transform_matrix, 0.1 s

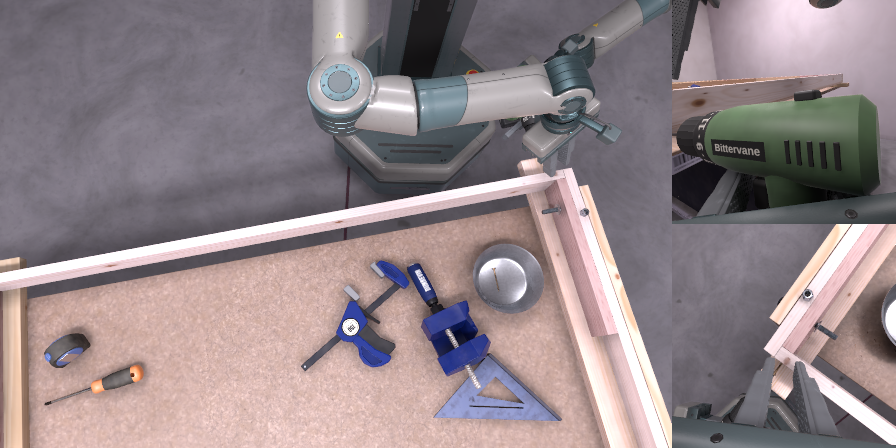R 508 184 122, 9 32 -94, 63 -75 -19, 24. L 367 108 19, 68 -73 -4, -73 -68 9, 59. Camera 909 -225 1050, -28 -2 -96, -3 100 -1
right matrix: 0.768 0.634 0.090 0.508 0.580 -0.748 0.322 0.184 0.271 -0.195 -0.943 0.122; gripper: 0.024
left matrix: 0.095 -0.726 0.681 0.367 0.033 -0.682 -0.731 0.108 0.995 0.092 -0.040 0.019; gripper: 0.059

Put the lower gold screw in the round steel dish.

right matrix: 0.922 0.380 0.073 0.492 0.361 -0.913 0.193 0.192 0.139 -0.151 -0.979 0.121
left matrix: 0.112 -0.735 0.669 0.372 0.024 -0.671 -0.741 0.111 0.993 0.099 -0.058 0.018; gripper: 0.056
